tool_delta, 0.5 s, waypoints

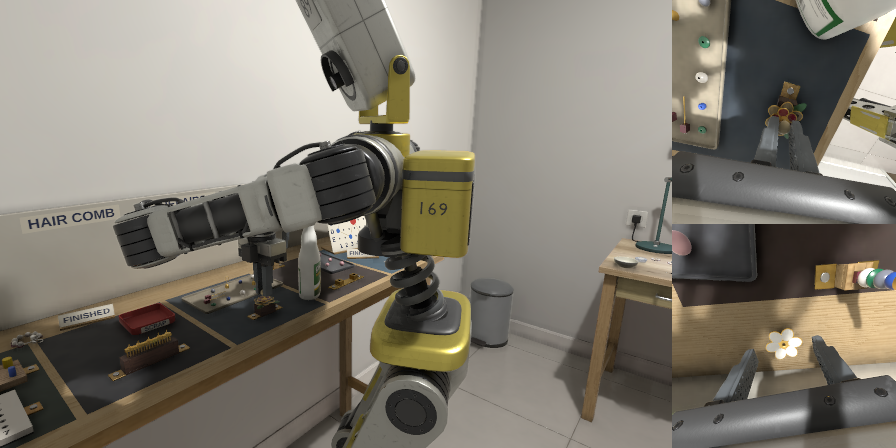R -194 383 1251, -7 100 5, -55 0 -83, 67. L -166 359 849, 0 100 0, 77 0 -64, 14. Base. Camera 417, 0 24 97, 100 0 0

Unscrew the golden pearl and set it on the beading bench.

R500500499500500499500 L487503484500500500486 B500500500
